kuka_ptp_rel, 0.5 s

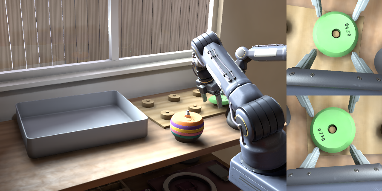R joints 29 65 51 62 -45 73 -78, 608 -187 37, -3 38 -93, 100 9 0, 77. L joints -15 67 12 59 -12 53 -59, 599 -83 37, 3 -37 -93, -100 -9 0, 89. Torso joints 468. Base. Camera -602 972 629, 82 -46 -34, -49 -87 2

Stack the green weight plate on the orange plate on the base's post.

R: PTP_REL {A1 -0.61, A2 0.15, A3 -0.21, A4 0.34, A5 -0.03, A6 -0.49, A7 0.75}
L: PTP_REL {A1 -0.80, A2 0.87, A3 -0.03, A4 -1.47, A5 0.01, A6 0.58, A7 0.52}
L: GRIP(76.8)
